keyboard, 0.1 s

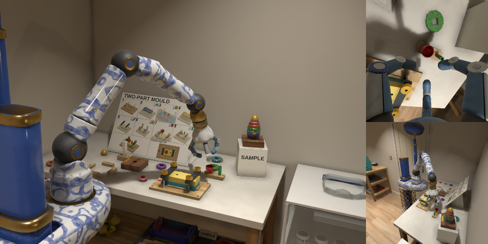R 127 611 1518, 25 96 15, 90 -17 -41, 48, tips 0 -32 133, 28 16 132, -28 16 133. Base. Camera 708, 1 29 96, 100 -4 0

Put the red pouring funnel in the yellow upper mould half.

> d4 f8 w8 k3 q1 j4
